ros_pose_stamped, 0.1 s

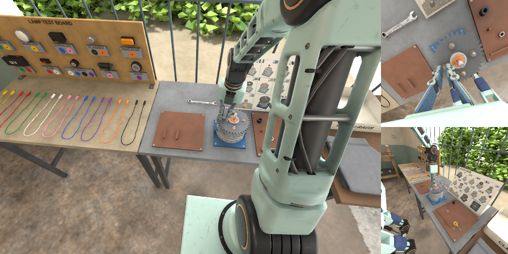R 466 41 137, 0 0 -100, -20 -98 0, 12. Base. Camera -9 142 711, 57 6 -82, 11 -99 0
pose: {position: {x: 0.4661, y: 0.0410, z: 0.1366}, orientation: {x: -0.995, y: 0.103, z: -0.001, w: 0.000}}
gripper: {position: 0.0124}
base: {forward: 0.0000, left: 0.0000, turn_left: 0.000}

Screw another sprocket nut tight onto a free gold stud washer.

pose: {position: {x: 0.4669, y: 0.0428, z: 0.1356}, orientation: {x: -0.935, y: 0.355, z: 0.000, w: 0.004}}
gripper: {position: 0.0096}
base: {forward: 0.0000, left: 0.0002, turn_left: 0.000}
